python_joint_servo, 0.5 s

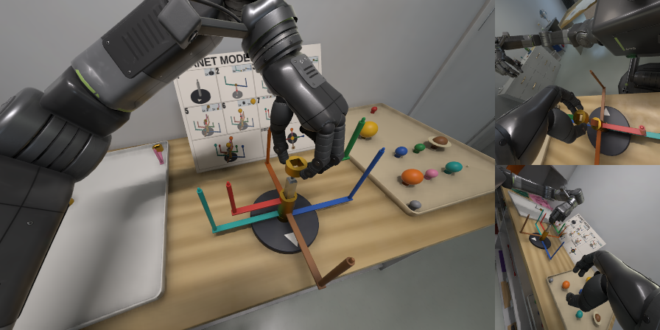R joints 22 100 36 75 143 -98 -50, 433 -467 1010, 16 27 -95, 47 82 31, 42, tips 15 18 124, 24 75 125, 6 75 125, -10 40 66, -21 39 60. L joints 126 14 -69 79 131 -92 -49, 464 -44 940, 0 -1 -100, 59 81 -1, 24, tips 16 -27 124, 24 -66 125, 6 -66 125, -10 -43 56, -22 -42 51. Torso joints 69. Base. Head 6 23. Camera 276 7 1117, 71 9 -70, 9 -100 -4
right.servo_j([0.381, 1.745, 0.624, 1.312, 2.495, -1.702, -0.872])
right.gripper.move(0.042)
right.move_thumb(0.015, 0.018, 0.124)
right.move_index(0.024, 0.075, 0.125)
right.move_middle(0.006, 0.075, 0.125)
right.move_ring(-0.010, 0.040, 0.066)
right.move_little(-0.021, 0.039, 0.060)
left.servo_j([2.199, 0.244, -1.211, 1.382, 2.278, -1.603, -0.851])
left.gripper.move(0.024)
left.move_thumb(0.016, -0.027, 0.124)
left.move_index(0.024, -0.066, 0.125)
left.move_middle(0.006, -0.066, 0.125)
left.move_ring(-0.010, -0.043, 0.056)
left.move_little(-0.022, -0.042, 0.051)
torso.move(0.069)
base.move(0.000, 0.000, 0.000)
head.move(0.099, 0.399)

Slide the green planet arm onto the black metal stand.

right.move_ring(-0.010, 0.040, 0.067)
left.servo_j([2.152, 0.274, -1.243, 1.446, 2.258, -1.547, -0.864])
left.gripper.move(0.009)
left.move_thumb(0.019, -0.052, 0.116)
left.move_index(0.022, -0.053, 0.121)
left.move_middle(0.006, -0.055, 0.120)
left.move_ring(-0.011, -0.043, 0.056)
left.move_little(-0.021, -0.042, 0.052)
